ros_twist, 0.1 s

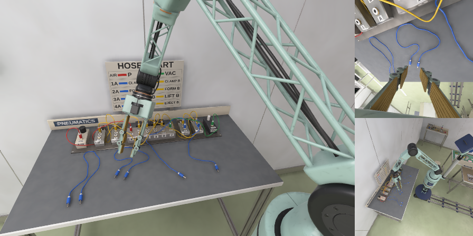R 468 -548 115, 35 42 -84, -88 45 -14, 45. Base. Camera 434 107 721, -23 -80 -56, -97 25 5

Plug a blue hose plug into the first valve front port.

twist: {linear: {x: 0.005, y: 0.055, z: -0.100}, angular: {x: 0.70, y: -0.03, z: 0.03}}
gripper: {position: 0.045}
cmd_vel: {linear: {x: 0.000, y: 0.000}, angular: {z: 0.00}}
